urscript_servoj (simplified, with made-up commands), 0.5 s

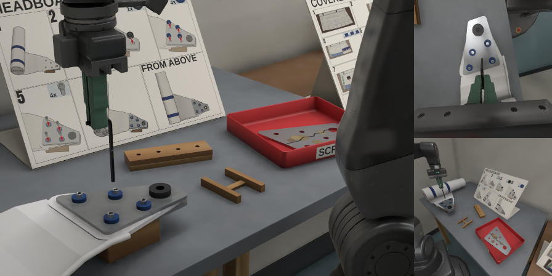R joints -64 8 82 1 90 -28, 280 306 193, -1 0 -100, -100 -4 1, 4. Torso joints 319. Base. Camera -519 575 530, 81 -44 -40, -47 -88 1
servoj([-1.1119, 0.1463, 1.4380, 0.0115, 1.5653, -0.4973])
rq_move(246)
set_torso([0.319])
set_base([0.000, 0.000, 0.0000])

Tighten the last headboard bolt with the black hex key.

servoj([-1.0948, 0.1163, 1.4732, -0.0026, 1.5651, -1.5569])
rq_move(254)
